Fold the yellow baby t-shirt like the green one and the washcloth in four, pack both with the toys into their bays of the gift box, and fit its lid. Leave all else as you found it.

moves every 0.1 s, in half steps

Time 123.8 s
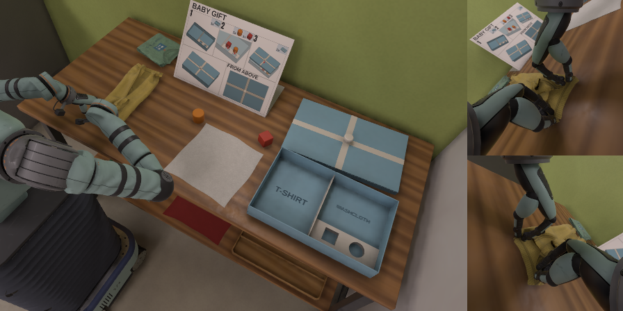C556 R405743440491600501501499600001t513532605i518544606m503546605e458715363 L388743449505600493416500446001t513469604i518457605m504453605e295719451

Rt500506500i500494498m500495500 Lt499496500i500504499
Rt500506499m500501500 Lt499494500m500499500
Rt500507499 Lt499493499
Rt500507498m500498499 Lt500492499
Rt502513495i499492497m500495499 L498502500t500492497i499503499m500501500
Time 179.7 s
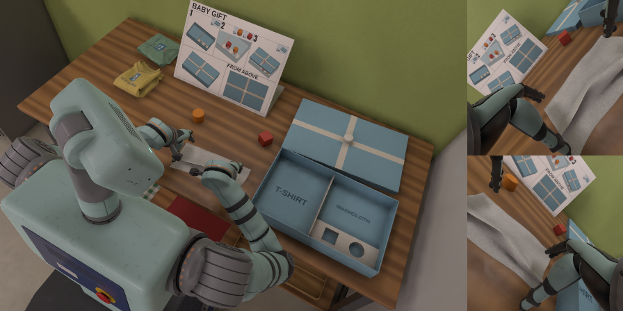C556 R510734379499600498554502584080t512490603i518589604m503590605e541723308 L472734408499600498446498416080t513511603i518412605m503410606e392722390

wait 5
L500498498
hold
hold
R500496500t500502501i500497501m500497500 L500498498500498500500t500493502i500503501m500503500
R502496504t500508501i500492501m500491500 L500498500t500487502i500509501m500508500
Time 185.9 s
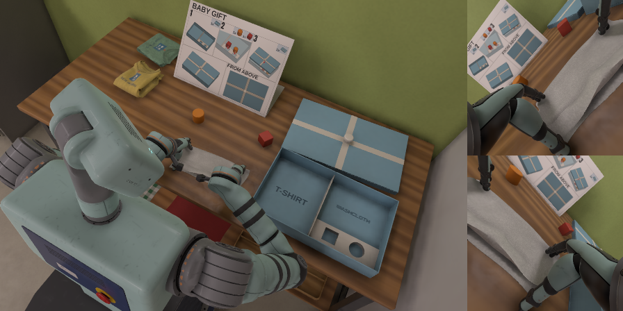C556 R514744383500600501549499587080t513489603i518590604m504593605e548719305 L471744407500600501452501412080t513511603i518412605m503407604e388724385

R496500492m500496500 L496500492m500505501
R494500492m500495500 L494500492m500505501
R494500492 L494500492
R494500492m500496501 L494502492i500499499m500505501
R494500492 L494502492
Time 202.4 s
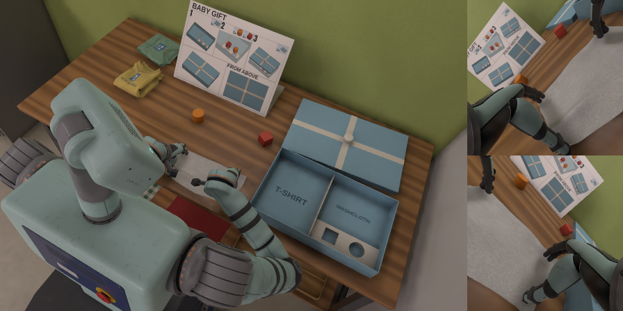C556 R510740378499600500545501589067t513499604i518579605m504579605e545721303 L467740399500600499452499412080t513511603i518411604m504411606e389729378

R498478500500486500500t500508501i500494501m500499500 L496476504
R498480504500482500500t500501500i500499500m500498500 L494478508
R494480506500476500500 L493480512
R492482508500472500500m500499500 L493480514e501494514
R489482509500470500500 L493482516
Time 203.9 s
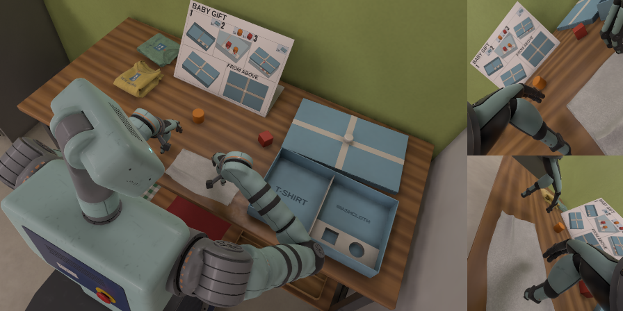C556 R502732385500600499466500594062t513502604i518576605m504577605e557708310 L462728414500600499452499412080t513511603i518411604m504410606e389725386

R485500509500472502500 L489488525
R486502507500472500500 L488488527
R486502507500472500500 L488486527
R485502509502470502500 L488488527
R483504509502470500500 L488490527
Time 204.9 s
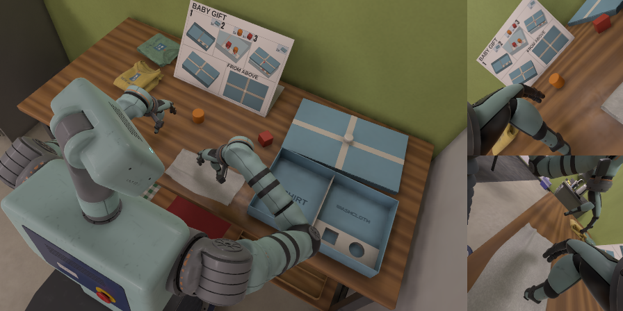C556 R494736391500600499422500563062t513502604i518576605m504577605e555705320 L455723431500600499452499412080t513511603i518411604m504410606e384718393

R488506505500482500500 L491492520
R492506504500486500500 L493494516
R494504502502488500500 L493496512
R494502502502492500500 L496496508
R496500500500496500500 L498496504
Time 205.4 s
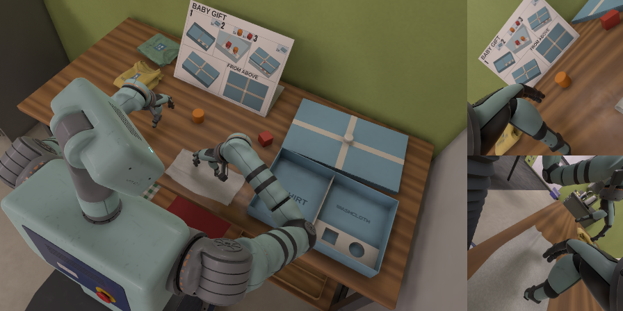C556 R492738392500600500414500552062t513502604i518576605m504577605e553705323 L454723435500600499452499412080t513511603i518411604m504410606e382717394

hold
hold
hold
R500502496
R500506494
R498508494500498500500
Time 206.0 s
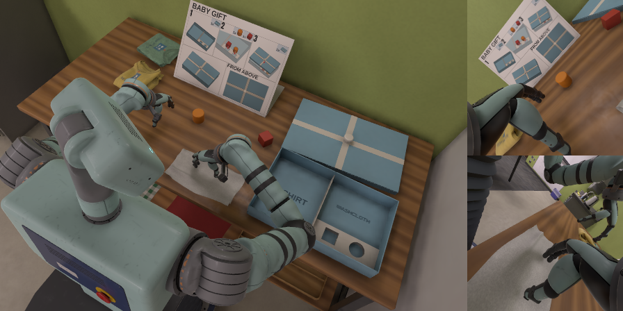C556 R492739392500600499414500551062t513502604i518576605m504577605e553706322 L454723436500600499452499412080t513511603i518411604m504410606e382717394

R498510494
R498512494
R498512492502498500500
R498510492
R498506494
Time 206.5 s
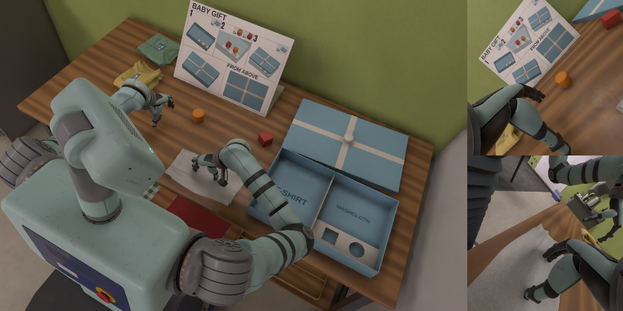C556 R491743390499600500413499550062t513502604i518576605m504577605e552708321 L454723436500600499452499412080t513511603i518411604m504410606e382717394

hold
R500500498
hold
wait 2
R500498498
R500500498
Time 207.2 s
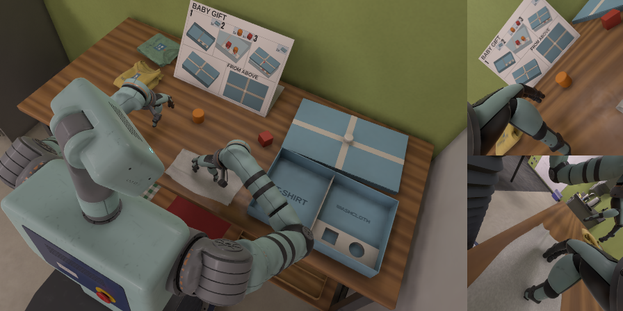C556 R491744390499600500413500550062t513502604i518576605m504577605e552708320 L454723436500600499452499412080t513511603i518411604m504410606e382717394

R500502498
hold
R500502498
Rt499500500
hold
hold
R500504498t499501500
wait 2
Rt500506500i500494500m500495500
R500502498
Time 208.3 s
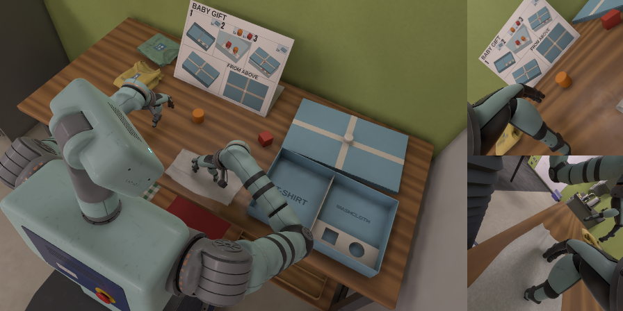C556 R491744390499600500413499550061t513502604i518575605m504577605e552708320 L454723436500600499452499412080t513511603i518411604m504410606e382717394

Ri500494500
Rt500506500i500494500m500495500
Rt500506500m500495500 L500496498
Rt500506500i500494500
Rt500506500i500495500m500495500
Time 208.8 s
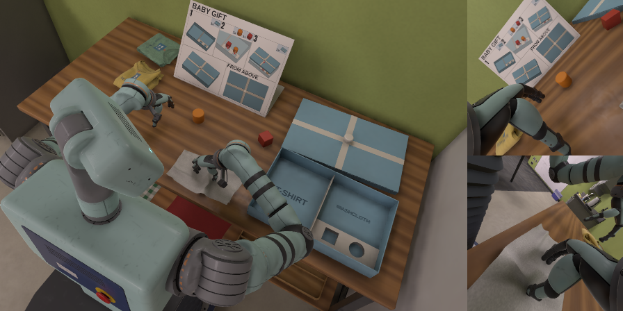C556 R491744390499600500413499550049t513507604i518568605m504570605e552708320 L454722436500600499452499412080t513511603i518411604m504410606e382717394

R500504498t500506500i500495500
Rt500506500i500495500m500496500
R500502498i500495500m500496500
Rt500505500m500496500
Rt500505500i500495500m500496500
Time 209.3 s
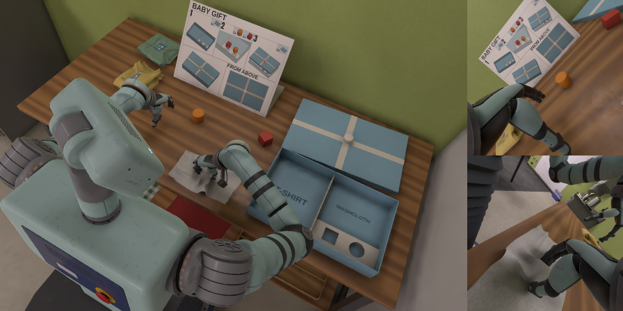C556 R491744390499600500413499550039t512512604i518563605m504564605e552708320 L454723436500600499452499412080t513511603i518411604m504410606e382717394

Rm500496500
R500504498t500505500i500495500m500496500
Ri500495500m500496500
R500502498t500505500m500496500
Ri500495500m500496501
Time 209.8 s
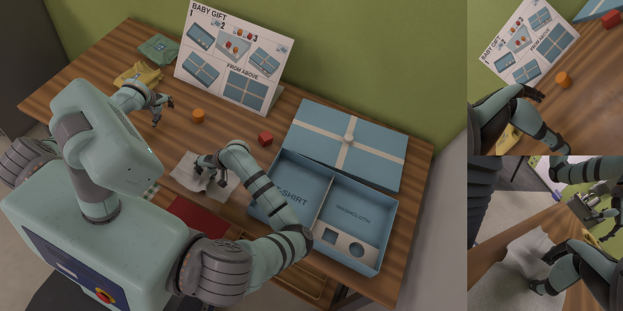C556 R491744390499600500413499550030t512515604i518557605m504558605e552708320 L454722436500600499452499412080t513511603i518411604m504410606e382717394

Rt500505500i500495500m500496501
Rt500505500i500495500m500496500
Rt500505500i500495500m500495500
Rt500505500i500494500m500495500
Rt500505500i500494500m500495500
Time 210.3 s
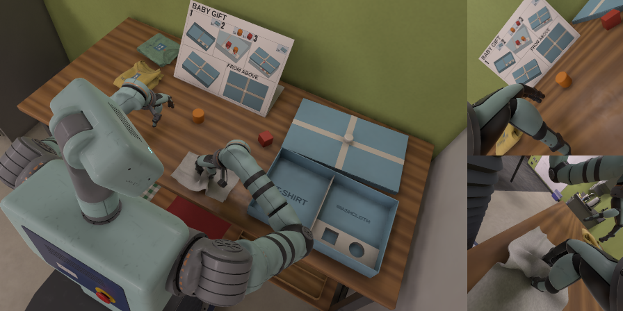C556 R491744390499600500413499550018t512520605i518551606m504552605e552708320 L454722436500600499452499412080t513511603i518411604m504410606e382717394

Rt500505500i500494500m500495500
Rt500506500i500494500m500495500
Rt500506500i500493500m500495500
Rt500506500i500493499m500495500
Rt501507500i500492498m500495500
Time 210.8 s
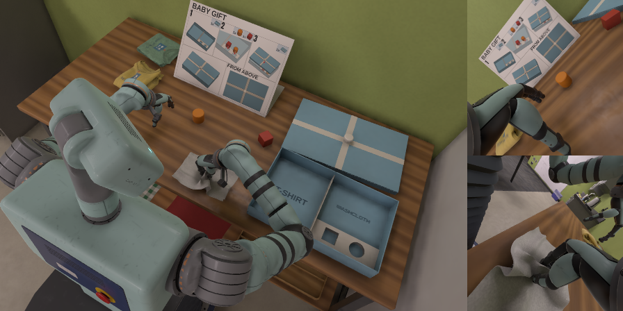C556 R491744390499600500413499550006t512526605i518544606m504545606e552708320 L454722436500600499452499412080t513511603i518411604m504410606e382717394

Rt500503499m500495499
Rm500494499
Rt501509498i499495498m500498499
Rt502518495i498491496m500496498
Rt503525491i498486493m500495496
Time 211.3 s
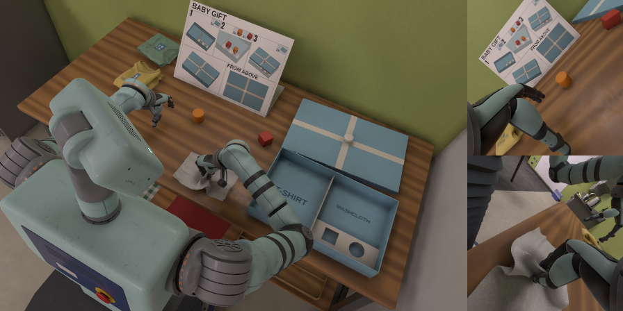C556 R491744390500600500413500550002t512527605i517540605m504542605e552708320 L454722436500600499452499412080t513511603i518411604m504410606e382717394

Rt503527490i498485493m500493496
hold
R500502498
hold
Rt503525490i497483492
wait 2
R500496500
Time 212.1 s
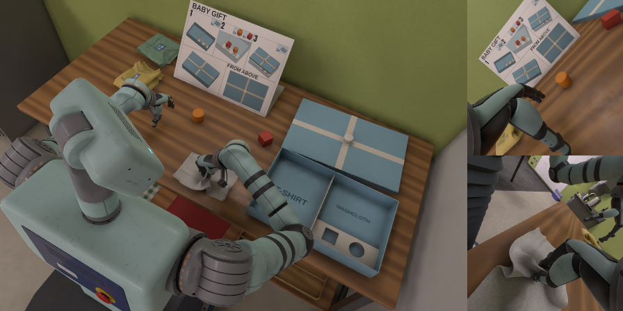C556 R491744390500600500413500550000t512529605i518541605m502541605e552708320 L454722436500600499452499412080t513511603i518411604m504410606e382717394

R502492500
R502486500m502493497
R502476502
R500472502
R500474500m500493496
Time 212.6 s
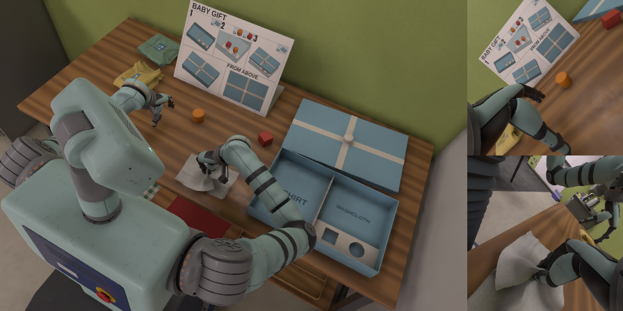C556 R491739391500600500413500550000t512530605i518540605m505541605e553706322 L454722436500600499452499412080t513511603i518411604m504410606e382717394

R500474500
R500472502
R502474502
R502474502
R502478500
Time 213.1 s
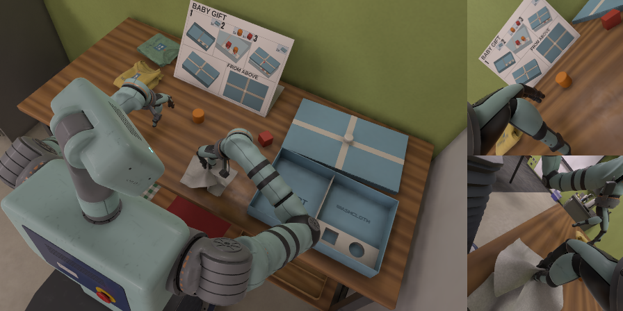C556 R492732392500600500413500550000t512530605i518540605m505541605e555702324 L454723436500600499452499412080t513511603i518411604m504410606e382717394

R500484500
hold
R500496498
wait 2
R498498498500500498500
hold
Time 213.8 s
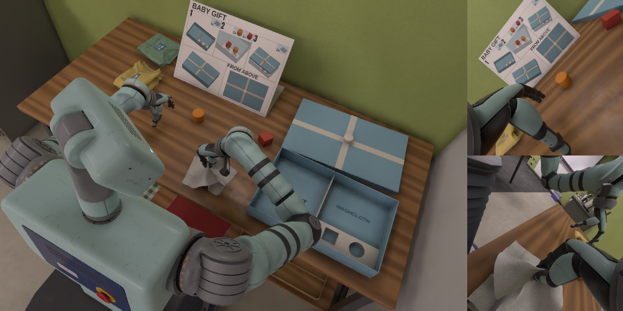C556 R492731392500600500413500550000t512530605i518540605m505541605e555701325 L454722436500600499452499412080t513511603i518411604m504410606e382717394

hold
hold
hold
R500504496
R498510496
R496514496
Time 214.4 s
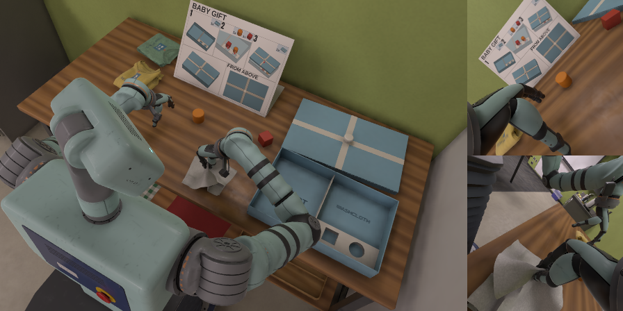C556 R492733392500600500413500550000t512530605i518540605m505541605e555701325 L454723436500600499452499412080t513511603i518411604m504410606e382717394

R496516496
R496514496
R496512496
hold
hold
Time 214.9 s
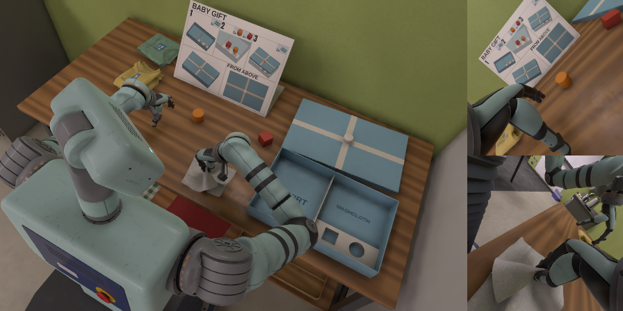C556 R491737392500600500413500550000t512530605i518540605m505541605e554704323 L454723436500600499452499412080t513511603i518411604m504410606e382717394

R500498498
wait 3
R498500498500498500500t503521492i498488494m499497497
R498504498t501504497i500504500m499510500
R498508496t501485500i500523501m499523501
R498510496t501477500i500527500m499525501
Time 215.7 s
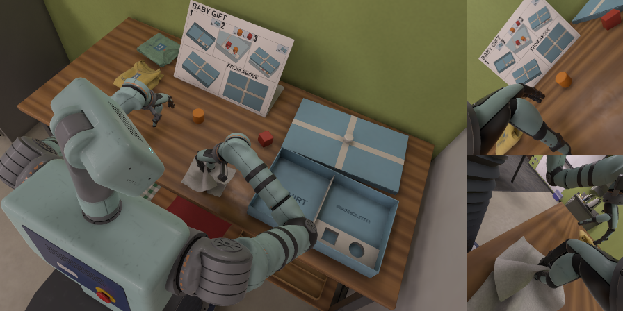C556 R491738391500600500413500549001t512531604i518543605m504546605e553704323 L454723436500600499452499412080t513511603i518411604m504410606e382717394

R498508496t500476501i499522500m500518500
R498506496t500487500i499514499m500511499
R500502498i500506499
Ri500503500
R502494498500502500500
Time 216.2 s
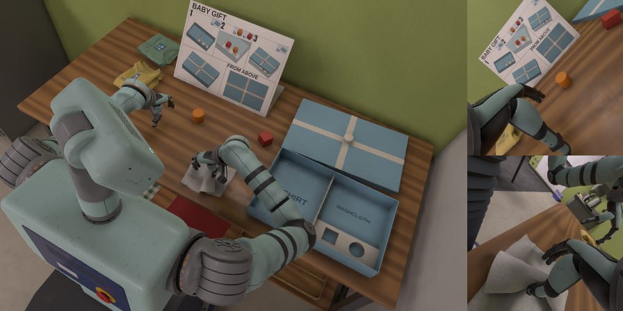C556 R491740391500600500413500549050t513508605i518570605m504570605e553705323 L454723436500600499452499412080t513511603i518411604m504410606e382717394

R502492496
R502490496500502500500
R504488496500504500500
R506488494500504500500
R506488494500504500500e502502494
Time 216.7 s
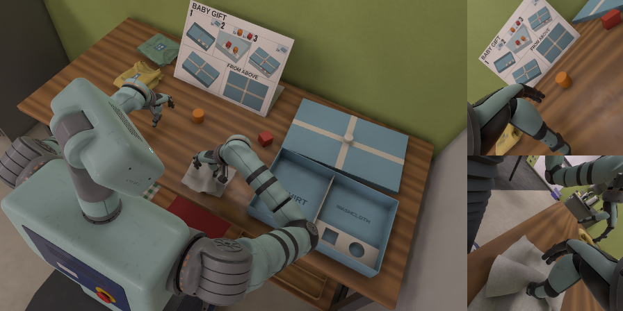C556 R492738391500600500414500551050t513507605i517571606m504570605e554704322 L454723436500600499452499412080t513511603i518411604m504410606e382717394

R506484494500504500500
R508482492500506500500
R508482492500506500500
R508480492500506500500
R510478493500508500500
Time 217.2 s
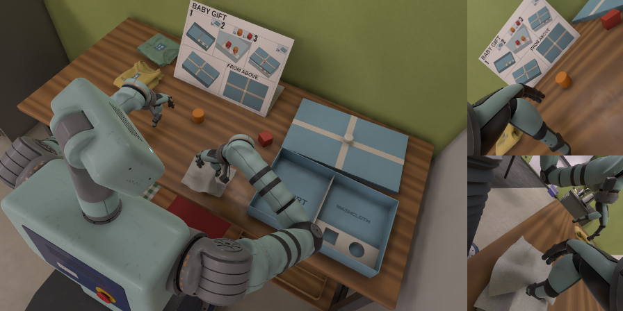C556 R494734389500600500417500556050t513507605i517571606m504570605e557703320 L454723436500600499452499412080t513511603i518411604m504410606e382717394

R510478493500508500500
R510478493500508500500
R508480492500506500500
R506486494500504500500
R504490496500504500500
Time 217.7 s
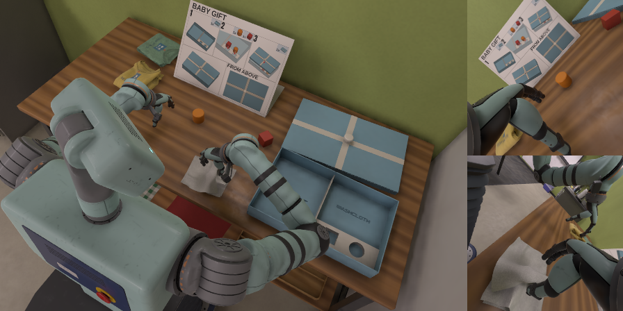C556 R497729388500600500421500561050t513507605i517571606m504570605e559700319 L454723436500600499452499412080t513511603i518411604m504410606e382717394

R502492496
hold
hold
hold
R502498498500502500500t500505500i500496500m500495500 L505498490500502500500t500495501i500510501m500506499
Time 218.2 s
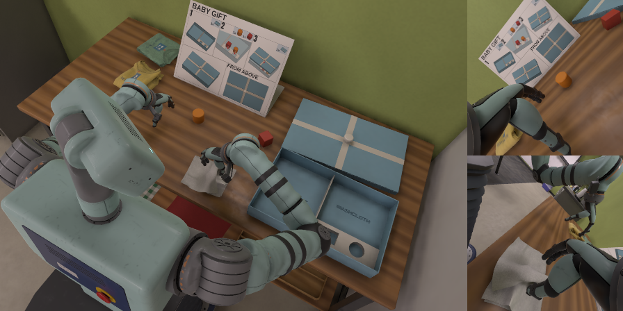C556 R497729387500600500422500562050t513507605i517571606m504570605e560700318 L454723436500600499452499412080t513511603i518411604m504410606e382717394

R504498498500506500500 L509498480t500489501i500516501m500511499
R506498496500512500500t500505500i500496500m500496500 L516498471500504500500t500488501i500515501m500511500
R510498495502514500500m500499500 L520500461500506498500t500487500i500513500m500512500
R512498495502518500500t500510499i500494499m500497499 L527502453500508498500t500488500i500506500m500512500
R514500495500522500500t500502500i500498500m500499500 L531504446500508500500t500489500i500505500m500512500
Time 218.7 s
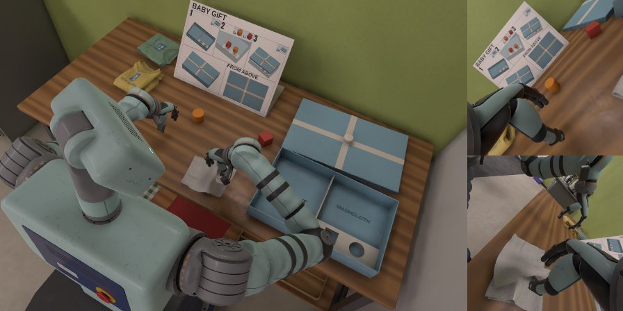C556 R500729387500600500431500572036t513516604i517564605m504565605e561700315 L460724426500600499447500415050t513493604i517431605m504429605e385719393

R514502497500524500500t500499500i501500500m500501500 L531506446500508500500t500494500i500504500m500505500
R512502497500524500500i500502500m500501500 L531506448500510500500t500496500m500504500
R510500497500524500500m500501500 L529508450500510500500t500496500i500504500m500501500
R510502497500524500500 L527510451500510500500t500499500i500501500m500502500
R510504497500524500500e495514488 L527510453500510500500t500496500i500503500m500502500
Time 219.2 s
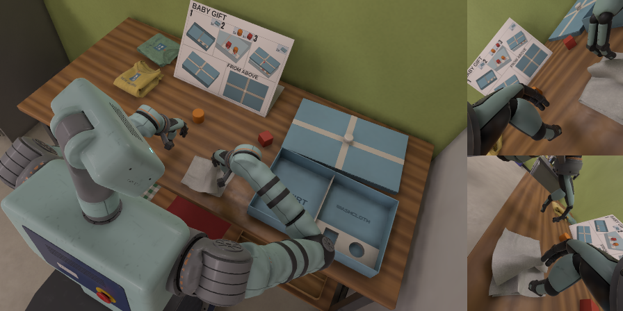C556 R503730386500600500448500585039t513513605i517565605m504566605e562701312 L467726413500600500440500420039t513487605i517435605m504434605e391723389

R508504496500524500500 L526510457500510498500t500501500i500499500m500501500
R506504498500524500500 L524512459500510498500t500501500
R504504498500526500500 L524512461500510500500
R504506498500530500500 L524512463500512500500
R504508498500532498500 L524514463498514500500
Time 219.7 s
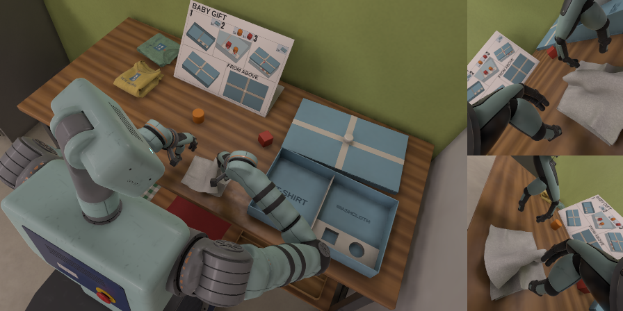C556 R506732386499600500475500597039t513513605i517566605m504566605e560705310 L476731401500600500432500427040t513487605i517434605m504435605e395725386

R504510500500532498500 L524516463498512500500
R502514500500530500500 L522518465500512500500
R500518498500524500500 L518522473500510498500
R500520498500518498500 L513524481500508498500
R500524500 L507526488
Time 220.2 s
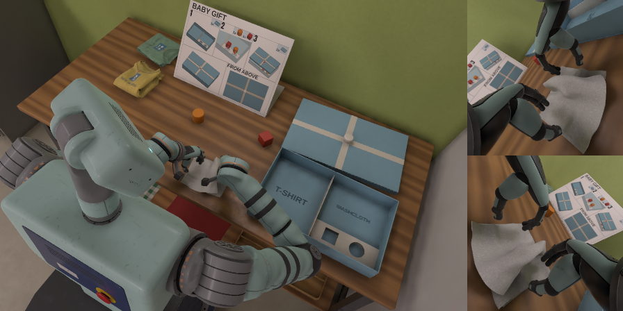C556 R507738386500600500497500600040t513513605i517566605m504566605e555710309 L481738394500600500425500434040t513487605i517434605m504435605e397726384

R500526500 L502526496
R498524498502500500500 L500524498
R498518498 L500518498
R498508498500500500500 L498508498
hold
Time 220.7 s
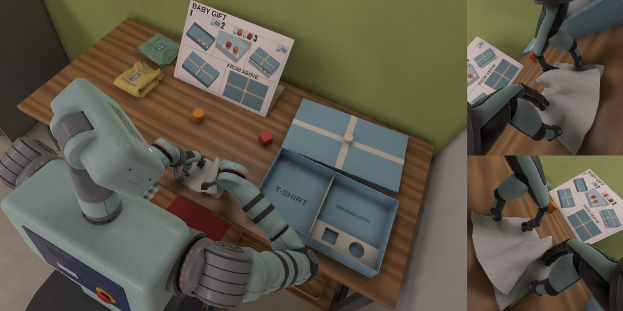C556 R507743386500600500498500600040t513513605i517566605m504566605e554713306 L481743394500600500425500434040t513487605i517434605m504435605e394726383

hold
hold
R500498498 L500498498
R500500498 L500500498
R498502500
R498502500 L498500500
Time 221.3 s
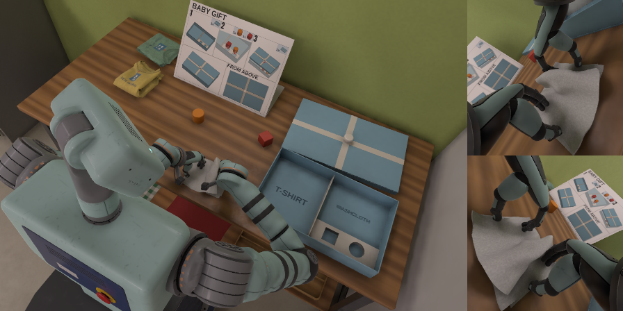C556 R507744387500600500498500600040t513513605i517565605m504566605e554713306 L481743394500600500425500434040t513487605i517434605m504435605e394726383

R498502498
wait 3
L498500498
Rm500500501
Ri501500500
L500498500
hold
Lm500499500
Ri499500500
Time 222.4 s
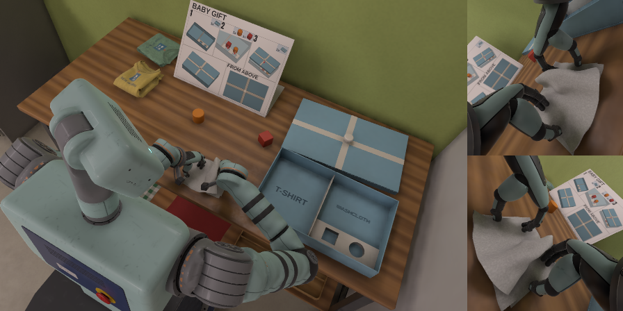C556 R507744386500600500498500600040t512513604i518565605m504565605e554713306 L481744394500600500425500434040t513487604i517434605m504435605e394726383

R500502498t501499500 L496500502
R502502498 L490500503
R504502496 L486500505t499500500m499500500
R504502496m499501500 L486500507t499500500
R504500496 L488500507
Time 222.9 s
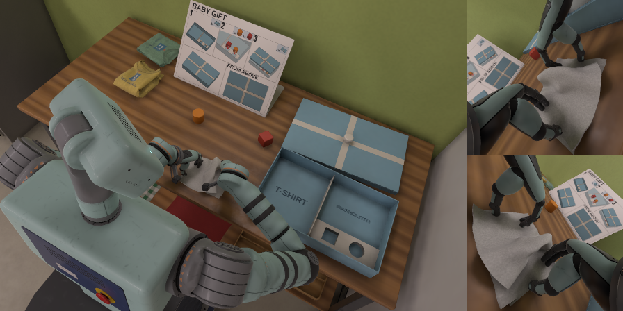C556 R507744386500600500498500600040t514513604i517566605m503566605e554713306 L479744395500600500425500434040t513487604i517434605m503434605e392726384

R504502496t499499500 L488500507
R504502496 L486500507
R506500496 L485500509t498500500
R506500496t498499500 L485500509
R504502496 L486500507
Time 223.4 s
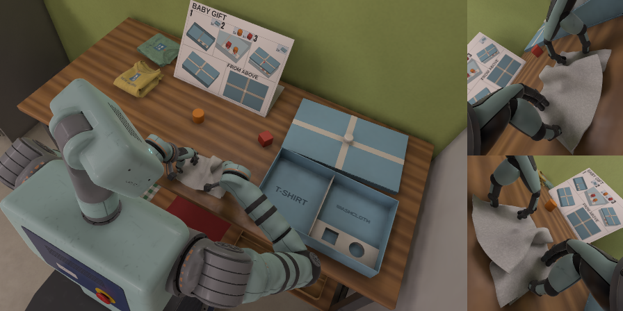C556 R509744385500600500498500600040t514513604i517566605m503566605e555712305 L475744398500600500425500434039t513487604i517434605m503434605e388725385

R504500496t498499500 L486502507m501500501
R504500494 L486502507t499501500
R504500496m501500500 L486500507
R504500496m501499500 L486500507
R504502496 L486502507
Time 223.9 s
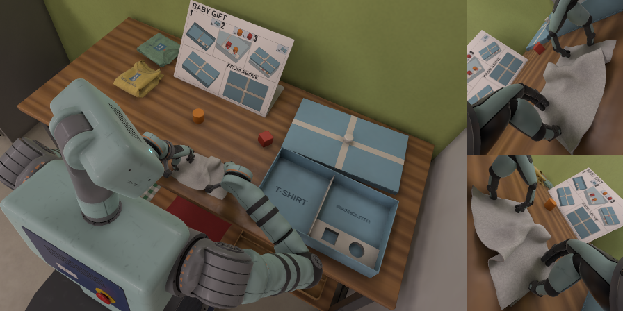C556 R510744385500600500498500600040t513513604i517566605m504566605e556712304 L472744400501600500425501434040t512487604i517434605m504434606e384724385

R504500496 L486502507
R506500496 L486500507
R506502496t499498501 L485502509m499500500
R504500496 L485502509
R504500496 L486500507
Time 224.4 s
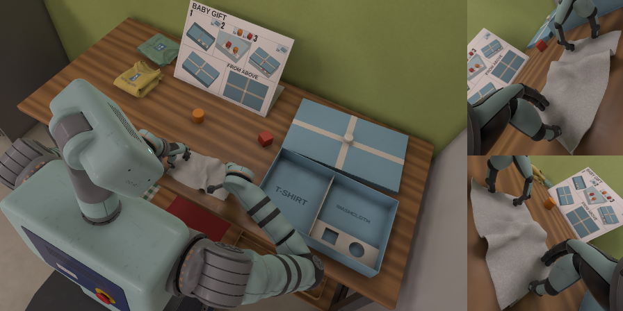C556 R511744384500600500498500600040t513513605i517566605m504565605e557711303 L468744402501600500425501434040t512487604i517434605m503435605e380722386

R504502496 L486500507
R504502494t499499500 L486502507m500499500
R504502494 L488502507
R504502496 L488500507
R504502496 L488500505t500501501
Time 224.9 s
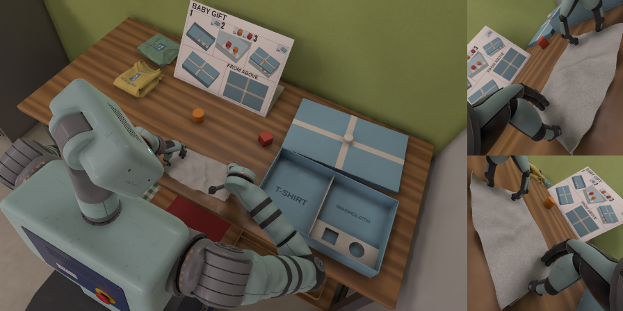C556 R512744383499600500498500600040t513513605i517566605m504565605e557711302 L465744404500600500425500434040t512487604i517434605m503434605e376721386

Rm499500500
Rt498499499
hold
Rt498498499 L500502500t499502500
R500496500t499494500i500504500m500505500 L500496498500502500500t499506500i500496500m500496500
R500486500500496498500t499493500m500506500 L498488496500506500500t499507499m500495500
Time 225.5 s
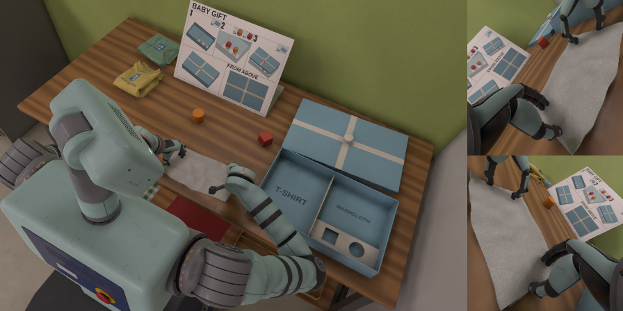C556 R512744383500600500498500600042t512512604i517566605m503566605e557711301 L464744404500600500425500434041t513488605i517434605m503433605e375721387

R498476502500490498500 L500478494500510500500m500496500
R496470504500486500500t501499500m500501500 L502472492500514500500t500501499m500499500
R496472508500484500500t501502500 L503472490500518500500
R493478510500480500500 L505476486500522500500
R491480514500476500500 L509480484500526500500
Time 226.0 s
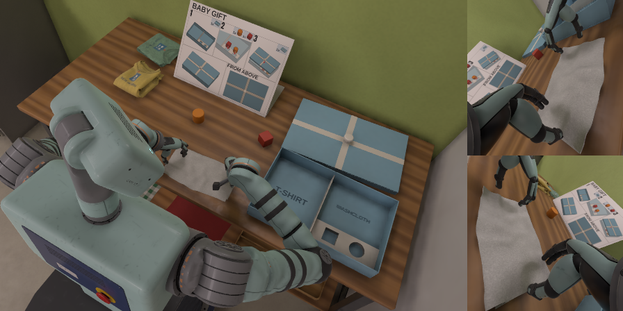C556 R511737386501600500481500598048t512509604i517569605m503570605e560706305 L466737402500600500414500448049t512492604i517431605m503430605e375717391

R491482516500474500500 L511482485500528500500
R489484517500474500500 L511484485500528500500
R485486517500474500500 L511486483500528500500
R485488517500474502500 L513488483498530500500
R485490519500474502500 L515490483498530500500
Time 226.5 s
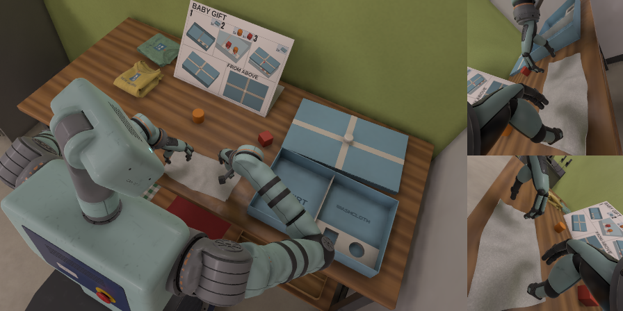C556 R508734391500600500457500590048t512509604i517569605m503570605e562701312 L469734398499600500403499474048t512492604i517431605m503430605e377713396

R485490519502474500500 L515492483500528500500
R483492517502474500500 L515494483500528500500
R481496515500474500500 L517494483498530498500
R483498515500474500500 L517498483498530498500
R481502515500474500500 L517502483500528500500
